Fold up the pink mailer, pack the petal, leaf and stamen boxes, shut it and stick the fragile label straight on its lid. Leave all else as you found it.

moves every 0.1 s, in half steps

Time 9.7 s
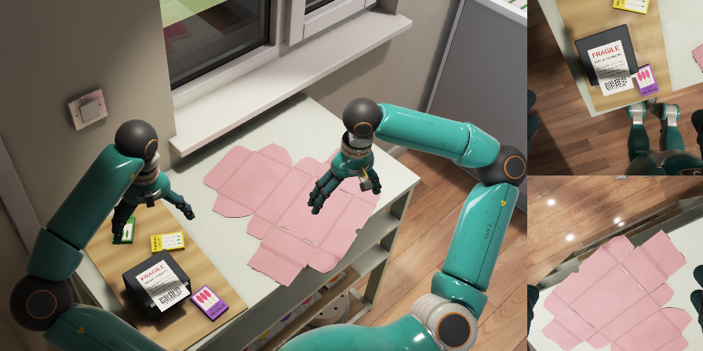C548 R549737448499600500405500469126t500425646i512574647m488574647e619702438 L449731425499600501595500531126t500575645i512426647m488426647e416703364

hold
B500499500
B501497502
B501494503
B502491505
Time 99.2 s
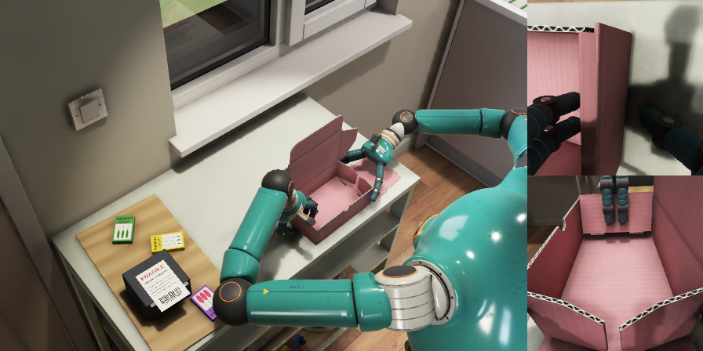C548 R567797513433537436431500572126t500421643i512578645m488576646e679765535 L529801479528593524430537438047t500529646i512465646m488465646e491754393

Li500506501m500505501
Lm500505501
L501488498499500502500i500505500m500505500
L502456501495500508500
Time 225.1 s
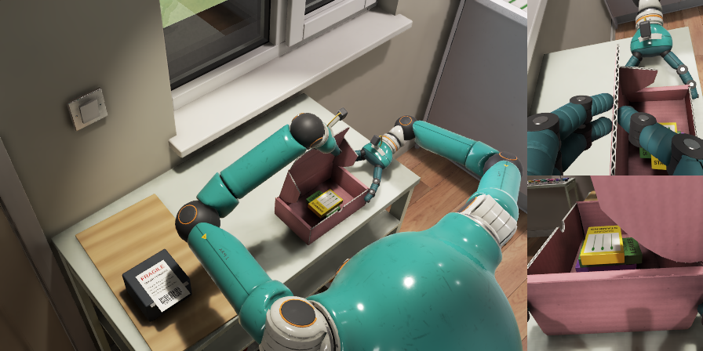C548 R565798513427531440436500577126t500424644i512574645m488573646e657765493 L546748503533572561560534428001t500509646i512491647m488491647e470740431

Lt500494497i500505498m500505498
L499500502502500501500t500482490i500514493m500514493
L497502505511500509500t500472481i500523487m500522487e495492497
L492504509521500518500t500470479i500524486m500524486
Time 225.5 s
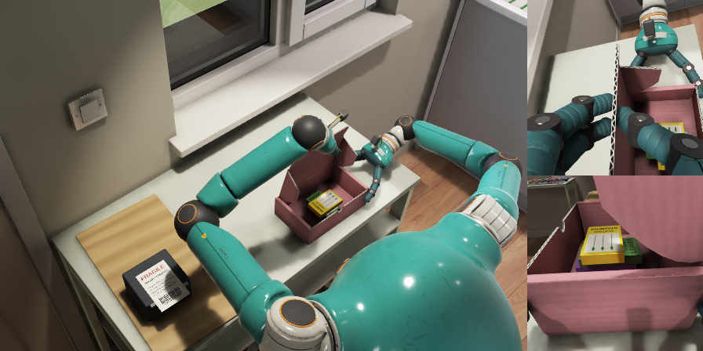C548 R565797513427531440436500577126t500424644i512574645m488573646e657765493 L545748504529570565558541430000t500507645i512493647m488493646e470739431

L490508512526500522500t500470479i500526485m500524486
L489512514526500522500t500471480
L486518515525500521500
L485524516524500522500t500472481i500528484
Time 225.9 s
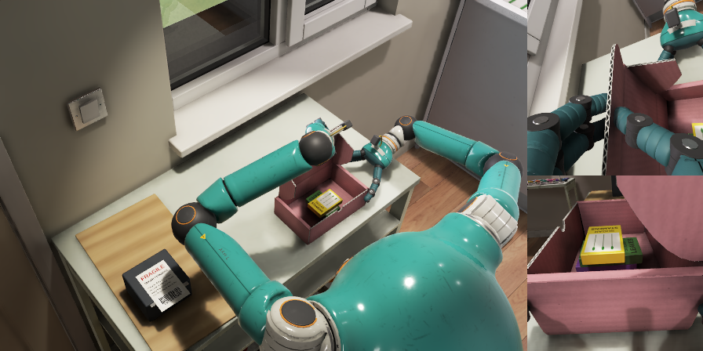C548 R565797513426531440437500577126t500424644i512574645m488573645e656765493 L543748507519558579550563441000t500505644i512491647m488494646e468740430

L484530518525500523500
L483536520524500525500
L484540518523500524500e495520492
L485542516524500522500e495524492
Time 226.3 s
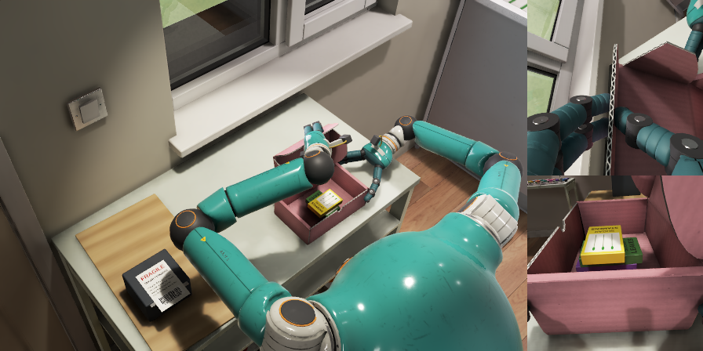C548 R565798513427531440437500577126t500424644i512574645m488573645e656765493 L540753511510543590537582456000t500505644i512492647m488492646e467743428

L486540515524500522500e498532492
L487540513524498522500e500532493
L488538511524498522500
L488540511524500522500t500473483m500526486
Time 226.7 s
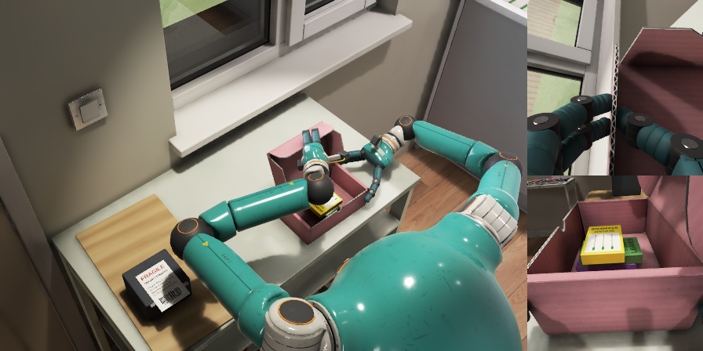C548 R565798513427531440437500577126t500424644i512574645m488573645e656765493 L537759514503526597522594474000t500506644i512492646m488492646e467749427

L487540513524500522500
L487540513525500521500
L488540511525500521500e502534489
L488538511521500518500
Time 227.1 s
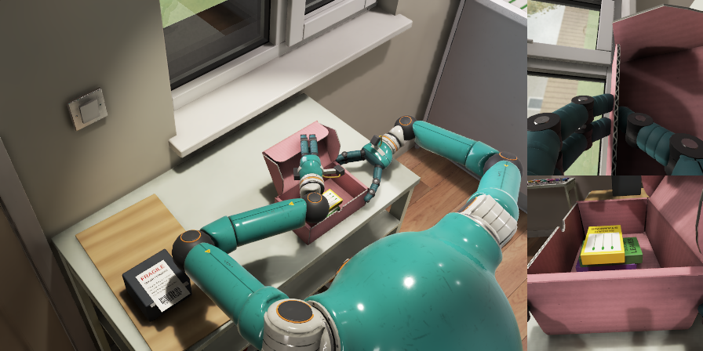C548 R565798513427531440437500577126t500424644i512574645m488573645e657765493 L535765517501506600506600494000t500506645i512493646m488492646e467757425

L493526507511500512500
hold
hold
L512494484495500497500
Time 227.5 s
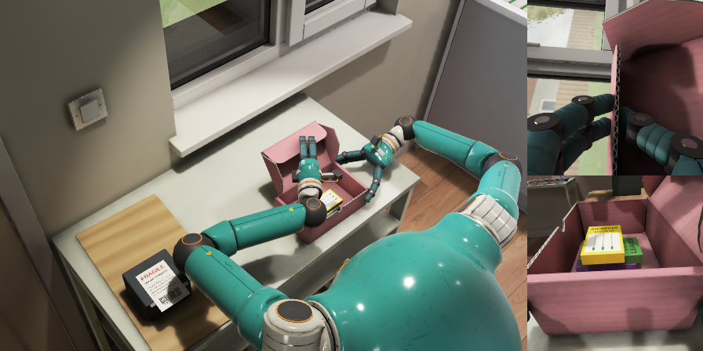C548 R565798513427531440436500577126t500424644i512574645m488573645e656765493 L534766517500502600502600498000t500506645i512493646m488492646e467759424

L524478470490500494500
L528472463486500489500e507480512
L531472463483500486500
L530474465481500485500
